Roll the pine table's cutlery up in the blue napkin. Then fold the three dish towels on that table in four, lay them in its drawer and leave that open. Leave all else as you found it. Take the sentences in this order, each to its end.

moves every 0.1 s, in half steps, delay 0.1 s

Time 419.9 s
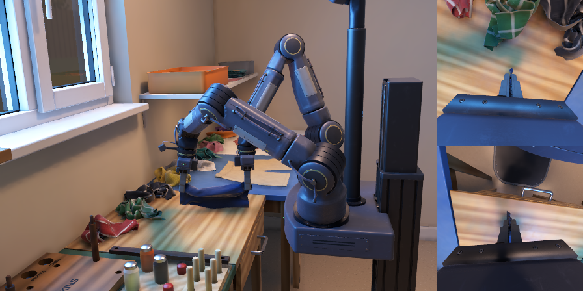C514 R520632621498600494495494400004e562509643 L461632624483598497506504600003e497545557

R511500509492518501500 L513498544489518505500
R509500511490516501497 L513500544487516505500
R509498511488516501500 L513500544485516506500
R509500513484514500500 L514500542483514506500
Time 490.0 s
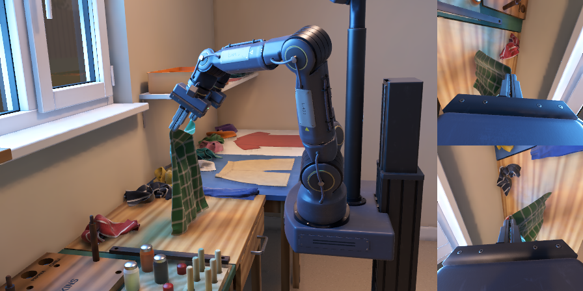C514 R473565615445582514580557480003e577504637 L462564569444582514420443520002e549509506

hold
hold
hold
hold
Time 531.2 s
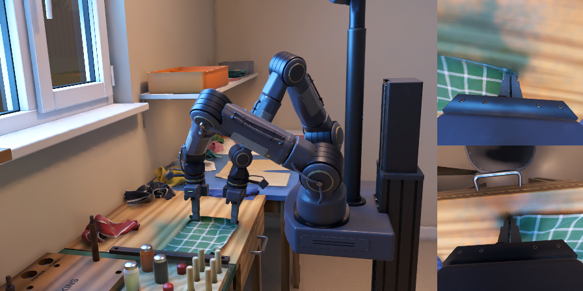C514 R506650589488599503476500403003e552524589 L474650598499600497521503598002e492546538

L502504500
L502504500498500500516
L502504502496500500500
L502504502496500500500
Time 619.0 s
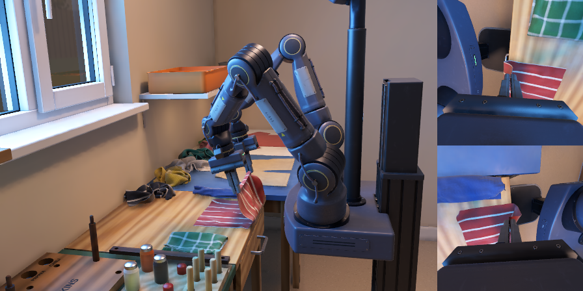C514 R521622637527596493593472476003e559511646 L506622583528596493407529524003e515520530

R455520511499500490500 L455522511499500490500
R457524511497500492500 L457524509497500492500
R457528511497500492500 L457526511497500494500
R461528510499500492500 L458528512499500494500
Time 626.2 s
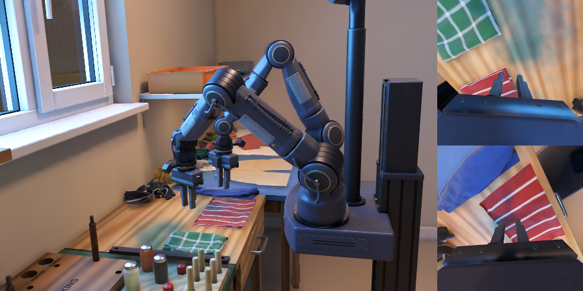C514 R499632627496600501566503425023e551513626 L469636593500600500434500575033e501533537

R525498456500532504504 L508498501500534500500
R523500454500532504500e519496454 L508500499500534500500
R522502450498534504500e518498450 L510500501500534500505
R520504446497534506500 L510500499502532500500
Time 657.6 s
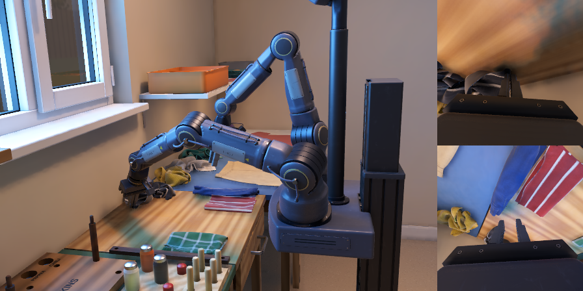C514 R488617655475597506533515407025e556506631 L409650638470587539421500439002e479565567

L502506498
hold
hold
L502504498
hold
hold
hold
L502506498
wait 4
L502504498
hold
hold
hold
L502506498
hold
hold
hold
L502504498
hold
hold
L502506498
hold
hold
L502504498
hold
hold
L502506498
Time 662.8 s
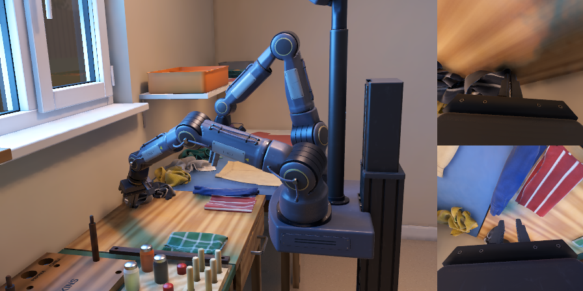C514 R488617655475597506533515407025e556506631 L409650638470587539421500439002e479565567

L507482489
L510468483498500500500
L515458475498502498500
L517456470
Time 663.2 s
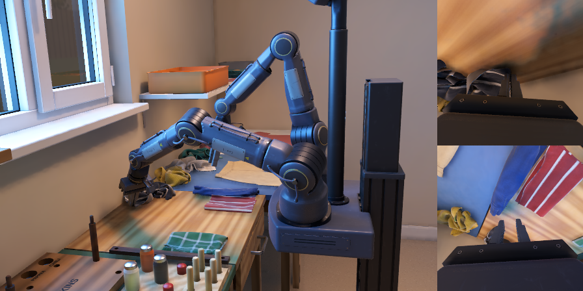C514 R488617655475597506533515407025e556506631 L411646636470588538421500439002e480559564

L518462466500504498500
L518466464498508500500
L518468460498510500500
L520470460500510500500
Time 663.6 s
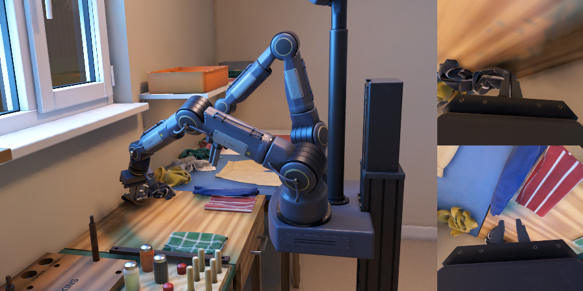C514 R488617655475597506533515407025e556506631 L414638628473588539418500442002e481550556

L521472458500512498500
L521474458498512498500
L521478456498512500500
L521480454500512500500
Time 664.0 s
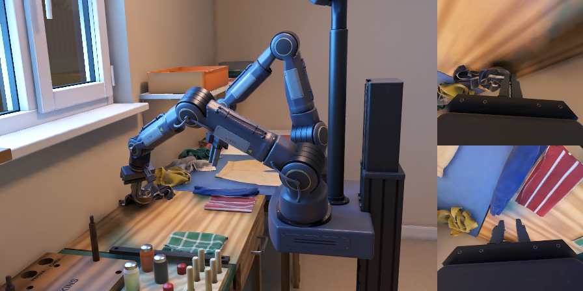C514 R488617655475597506533515407025e556506631 L418632619477589540414500449002e482543546

L521482454500510500500
L521482454500508500500
L523484454500508500500
L521486452500508498500
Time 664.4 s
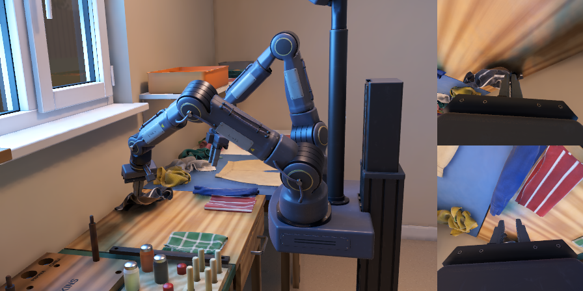C514 R488617655475597506533515407025e556506631 L423629609479588542410500456002e485538535

L521486454500508498500
L521488454500506500500
L523488452500506500500
L521490452500506500500
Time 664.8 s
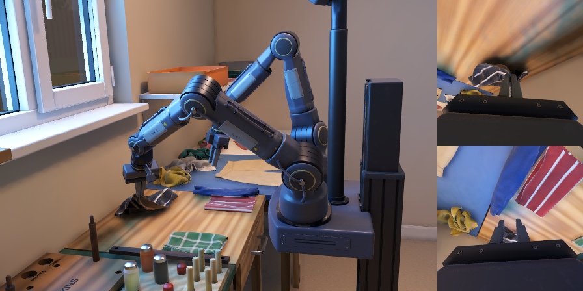C514 R488617655475597506533515407025e556506631 L427626599482588543408500461002e488535526

L521492454500506500500
L518496464500506500500
L513498473
L507498487
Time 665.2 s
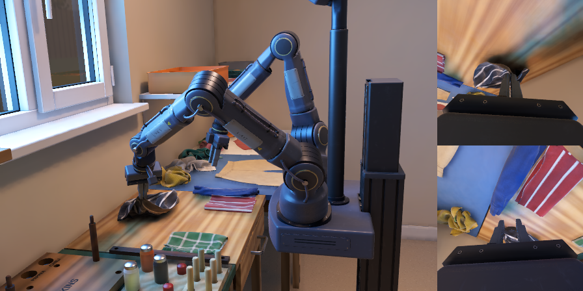C514 R488617654475597506533515407025e556506631 L431625589484588544406500465002e491533519

hold
hold
hold
hold
hold
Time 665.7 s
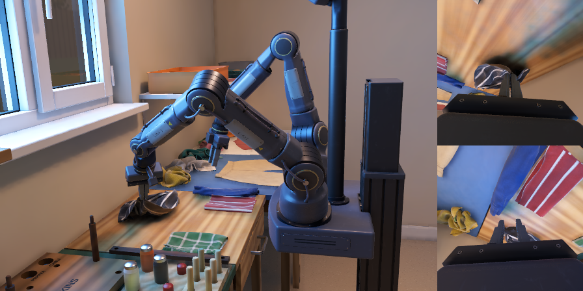C514 R488617654475597506533515407025e556506631 L431625589484588544406500465002e491533518

L502496500
L502486500500504500500
L502472502500508500500
L502456504498510500500
L503442508498512500500
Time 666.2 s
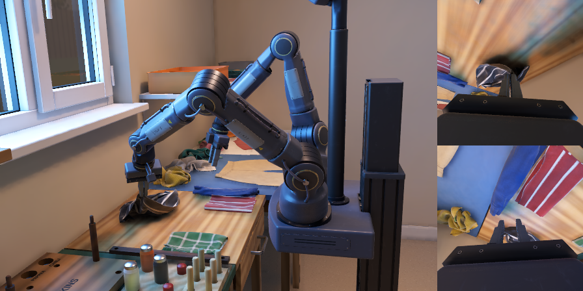C514 R488617654475597506533515407025e556506631 L431620589486589544405500469002e492532518

L503436510500514500500
L503438508502516500500
L503438508502516502500
L505436509500514502500
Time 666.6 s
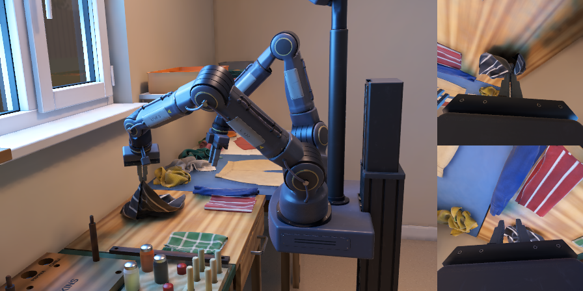C514 R488617654475597506533515407025e556506631 L432604592491588546402500481002e495529517

L507438511500514502500
L507440511502516502500
L509438511502516502500
L509440509502514502500
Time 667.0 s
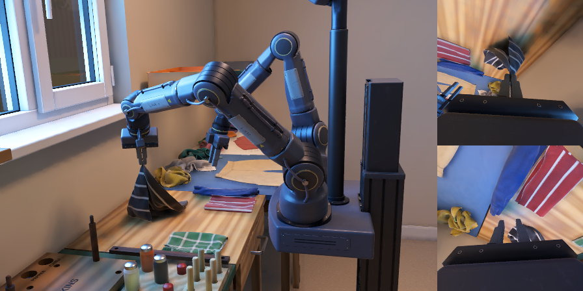C514 R488617654475597506533515407025e556506631 L433593593495588547400499491002e497527518

L511438511502514502500
L511440509502514502500
L511438509504514502500
L509438507504514502500
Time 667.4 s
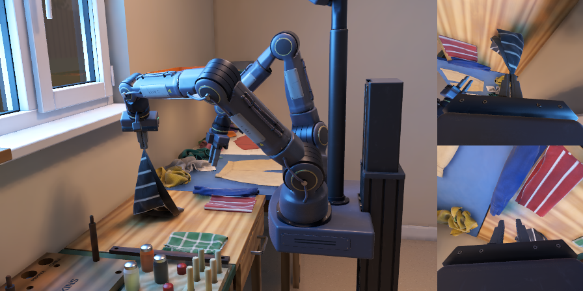C514 R488617655475597506533515407025e556506631 L435580596498587549400497502002e498526519

L510438505502514504500
L510438503502514504500
L510438503504514502500
L510440503504512502500
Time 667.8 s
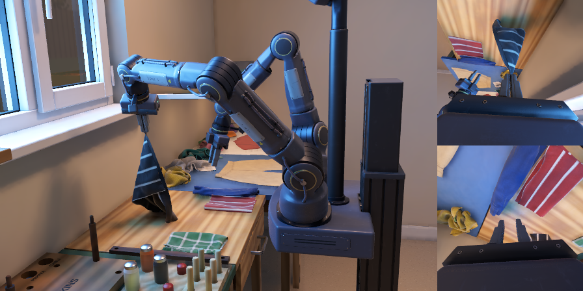C514 R488617655475597506533515407025e556506631 L436566596501586551401494512002e499525521

L510440503504512504500
L510440501502512504500
L508452501502510502500
L506466501502506502500
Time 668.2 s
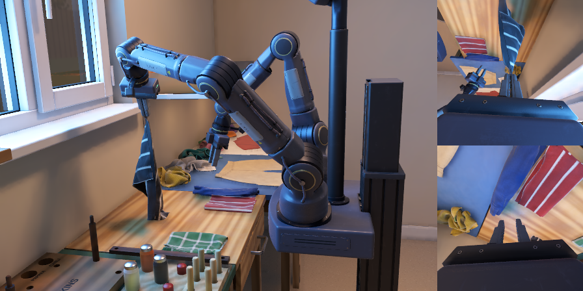C514 R488617655475597506533515407025e556506631 L438553597504585552403491521002e498525523

L504482500
L502492498500502500500
hold
hold
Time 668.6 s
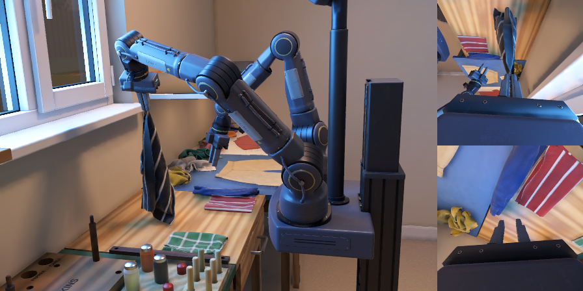C514 R488617655475597506533515407025e556506631 L438552597504585552403491522002e498525524

hold
hold
hold
hold
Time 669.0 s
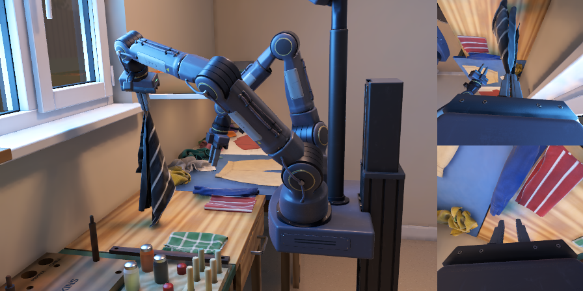C514 R488617655475597506533515407025e556506631 L438552597504585552403491522002e498525524

L504498500
hold
hold
hold
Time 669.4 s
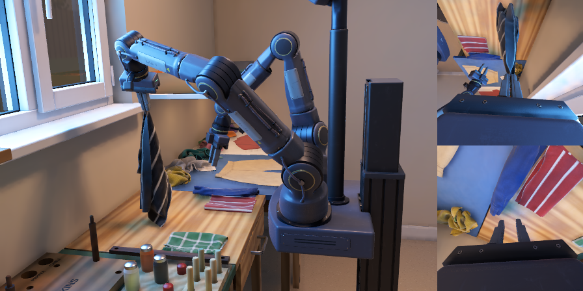C514 R488617655475597506533515407025e556506631 L438552597504585552403491522002e498525524

hold
hold
hold
hold
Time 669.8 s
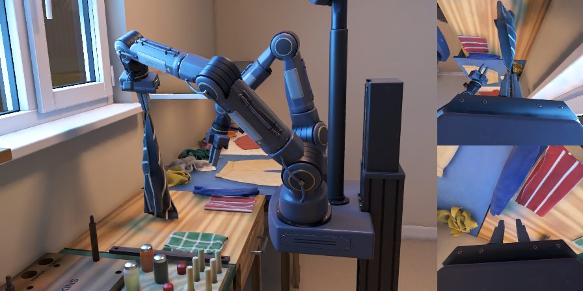C514 R488617655475597506533515407025e556506631 L438552597504585552403491522002e498525524

hold
hold
hold
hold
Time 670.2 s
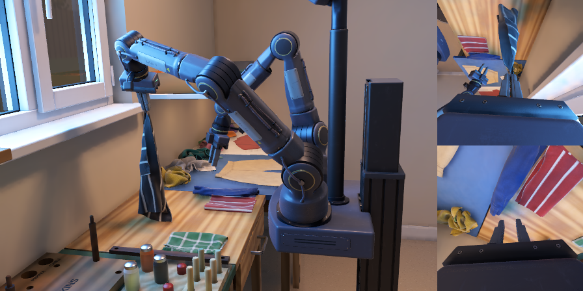C514 R488617655475597506533515407025e556506631 L438552597504585552403491522002e498525524

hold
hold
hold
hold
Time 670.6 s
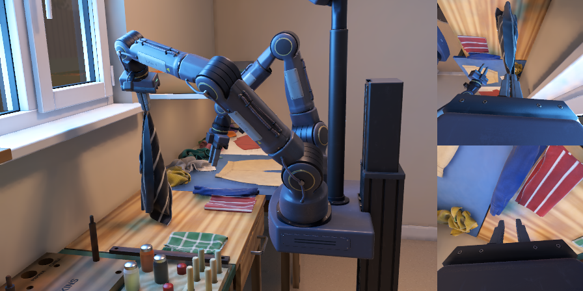C514 R488617655475597506533515407025e556506631 L438552597504585552403491522002e498525524

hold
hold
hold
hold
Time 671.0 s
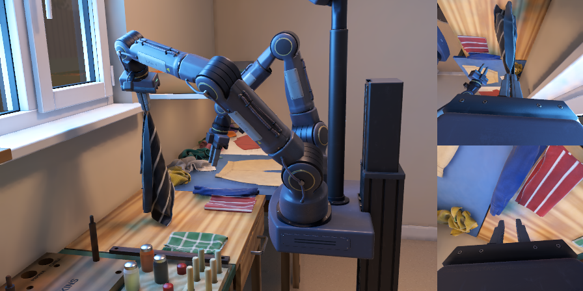C514 R488617655475597506533515407025e556506631 L438552597504585552403491522002e498525524

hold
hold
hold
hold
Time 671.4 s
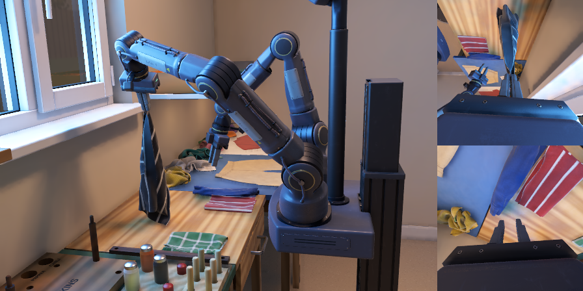C514 R488617655475597506533515407025e556506631 L438552597504585552403491522002e498525524

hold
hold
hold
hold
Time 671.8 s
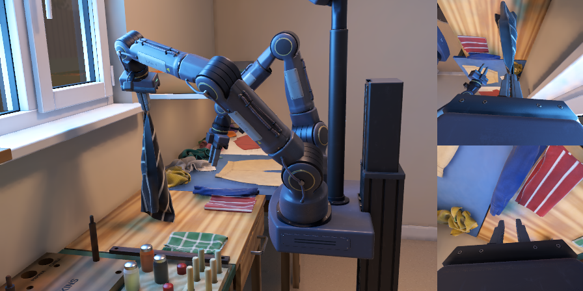C514 R488617655475597506533515407025e556506631 L438552597504585552403491522002e498525524

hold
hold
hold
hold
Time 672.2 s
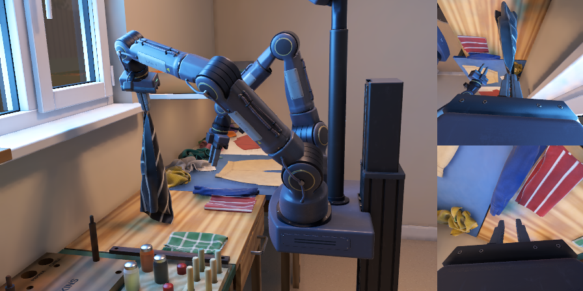C514 R488617655475597506533515407025e556506631 L438552597504585552403491522002e498525524

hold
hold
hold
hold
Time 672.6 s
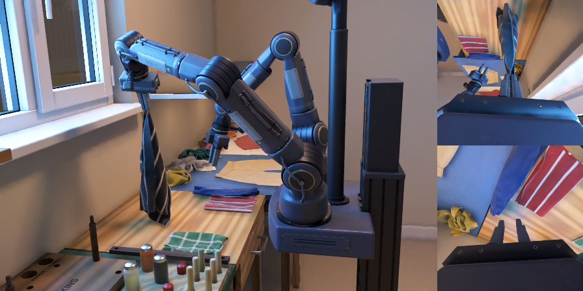C514 R488617655475597506533515407025e556506631 L438552597504585552403491522002e498525524

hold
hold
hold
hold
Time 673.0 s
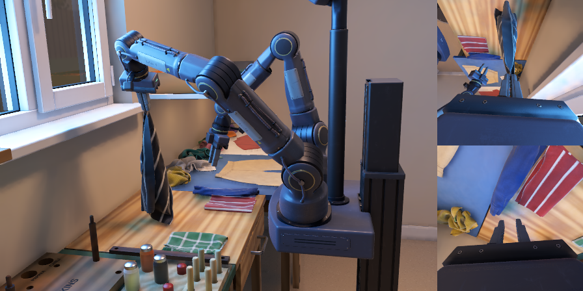C514 R488617655475597506533515407025e556506631 L438552597504585552403491522002e498525524

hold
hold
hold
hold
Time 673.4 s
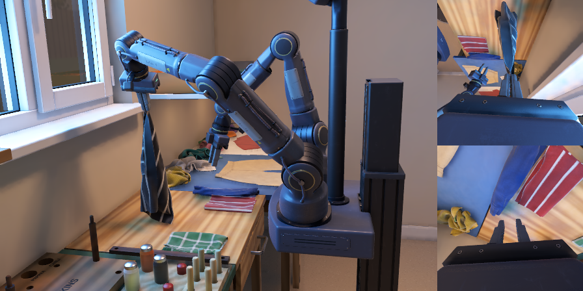C514 R488617655475597506533515407025e556506631 L438552597504585552403491522002e498525524

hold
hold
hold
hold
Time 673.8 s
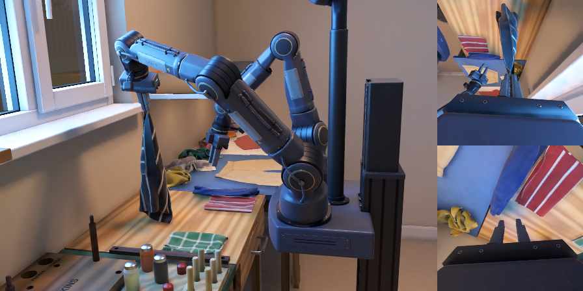C514 R488617655475597506533515407025e556506631 L438552597504585552403491522002e498525524

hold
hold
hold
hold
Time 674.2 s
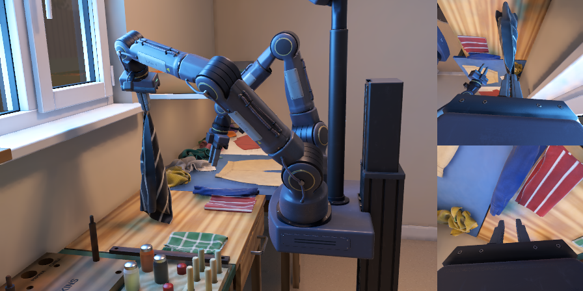C514 R488617655475597506533515407025e556506631 L438552597504585552403491522002e498525524

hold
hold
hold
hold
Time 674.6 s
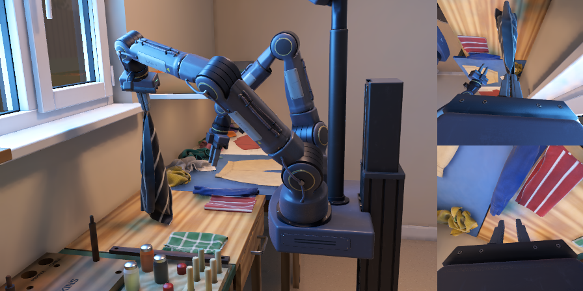C514 R488617655475597506533515407025e556506631 L438552597504585552403491522002e498525524

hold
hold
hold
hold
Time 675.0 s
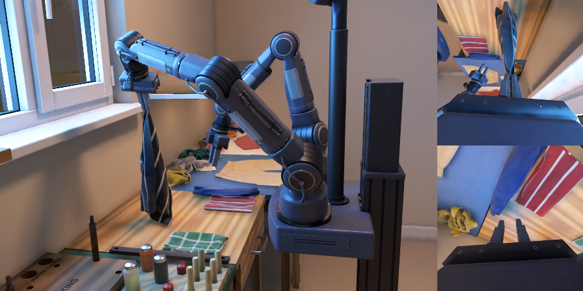C514 R488617655475597506533515407025e556506631 L438552597504585552403491522002e498525524

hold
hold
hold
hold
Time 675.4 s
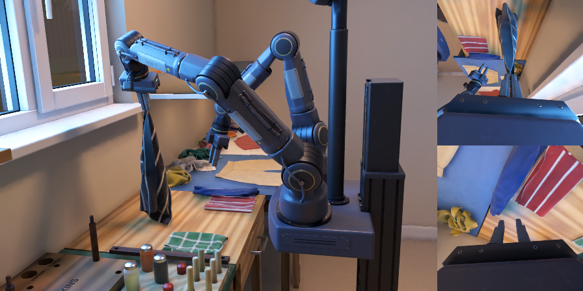C514 R488617655475597506533515407025e556506631 L438552597504585552403491522002e498525524

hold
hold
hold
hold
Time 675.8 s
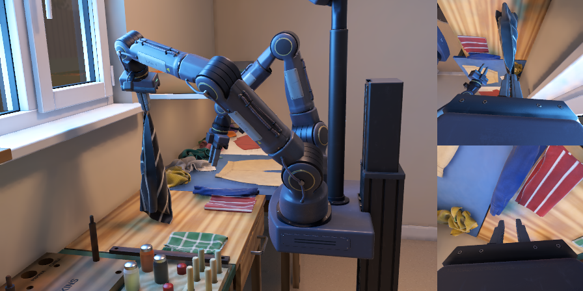C514 R488617655475597506533515407025e556506631 L438552597504585552403491522002e498525524

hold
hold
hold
L502498500498502502500
L502498500492504501500
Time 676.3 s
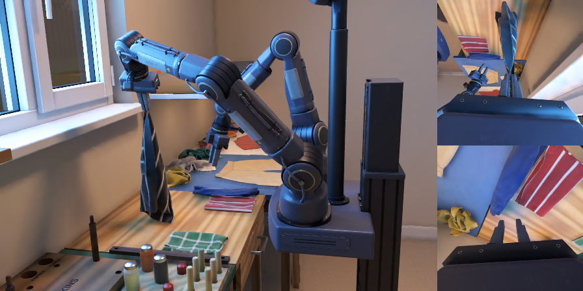C514 R488617654475597506533515407025e556506631 L438552597504586552403491523002e498525524

L504498500488506503500
L504498500483508504500
L504496498481510504500
L504496498481510504500
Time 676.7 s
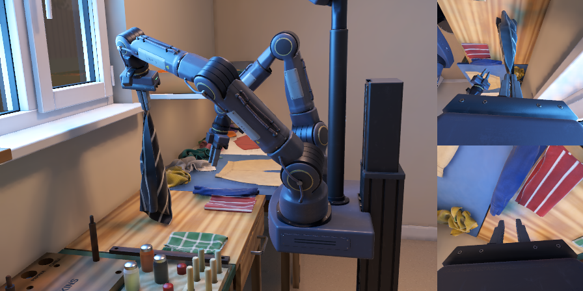C514 R488617655475597506533515407025e556506631 L438552597505591541405492530002e496525531

L504496500483510504500
L504496500483510504500
L504498498481510506500
L504498498481510506500
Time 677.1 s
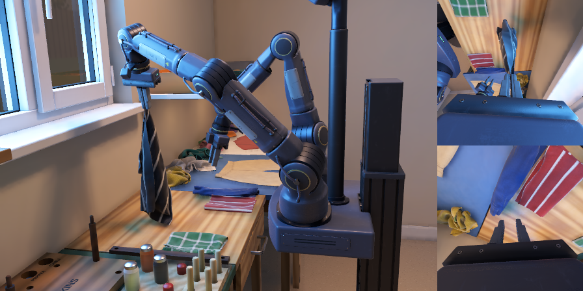C514 R488617655475597506533515407025e556506631 L439551597504596528408493538002e495526539

L504496498483510506500
L504498498483510506500
L504496498483510506500
L504498500483510506500
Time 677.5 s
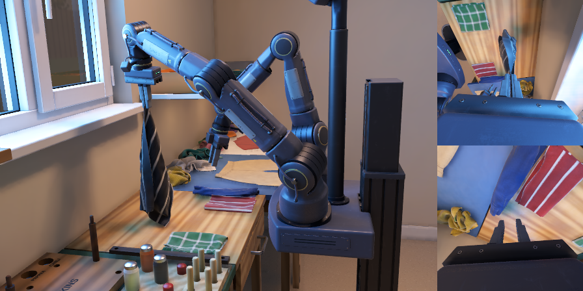C514 R488617655475597506533515407025e556506631 L439551596502599516411494545002e495527546

L504498500483510506500
L504498498483510506500e508502539
L504496498483510506500e516496536
L506496499485512508500
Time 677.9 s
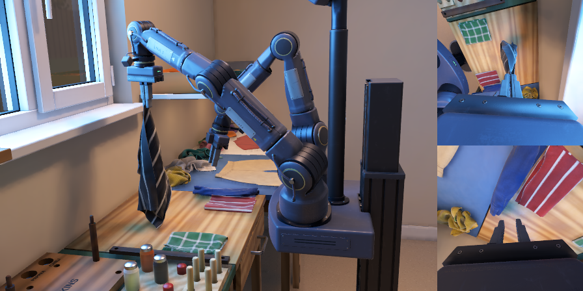C514 R488617655475597506533515407025e556506631 L439550596498600503415497553002e498527554

L504496498485512508500e516494522
L504498496485510508500
L504498498485512508500
L504496496487512511500
